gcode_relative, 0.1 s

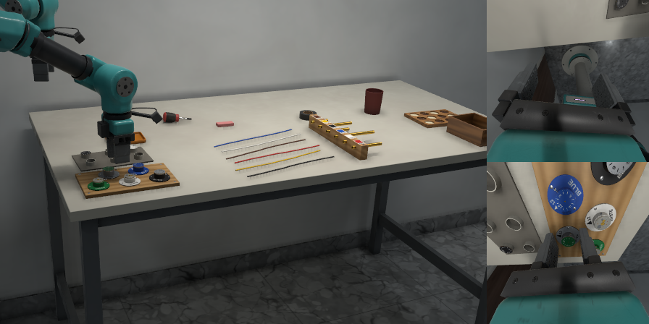R 746 30 62, -1 0 -100, 39 -92 0, 38. L 538 282 215, 0 0 -100, 0 -100 0, 94. Camera 833 -1523 674, 14 92 -38, 99 -13 4

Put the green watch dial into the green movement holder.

T1 G91 G1 X-6.1 Y-1.9 Z-2.2 A0.0 B0.1 C-4.1 S38.4
